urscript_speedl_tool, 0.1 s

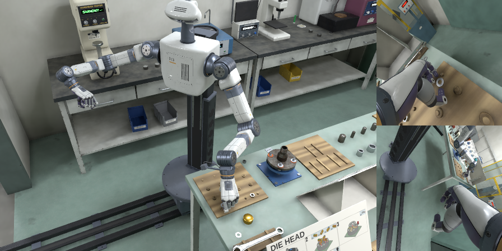R -569 938 1363, -5 97 -25, 98 0 -18, 22, tips 16 21 107, 17 72 108, 7 44 74, -10 40 66, -22 39 60. L 154 1100 827, 0 100 0, -7 0 100, 21, tips 17 -22 106, 17 -71 107, 6 -44 74, -10 -40 66, -21 -39 59. Base. Camera 1906, 0 61 79, 100 1 0

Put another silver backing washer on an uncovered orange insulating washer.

speedl(in_tool([0.000, 0.000, 0.000, 0.00, 0.00, 0.00]), a=5) # right
rq_move(196) # right
set_thumb([0.000, 0.000, 0.000]) # right
set_index([0.000, 0.000, 0.000]) # right
set_middle([0.000, 0.000, 0.000]) # right
set_ring([0.000, 0.000, 0.000]) # right
set_little([0.000, 0.000, 0.000]) # right
speedl(in_tool([0.000, 0.000, 0.000, 0.00, 0.00, 0.00]), a=5) # left
rq_move(201) # left
set_thumb([0.000, 0.000, 0.000]) # left
set_index([0.000, 0.000, 0.000]) # left
set_middle([0.000, 0.000, 0.000]) # left
set_ring([0.000, 0.000, 0.000]) # left
set_little([0.000, 0.000, 0.000]) # left
set_base([0.000, 0.000, 0.00])
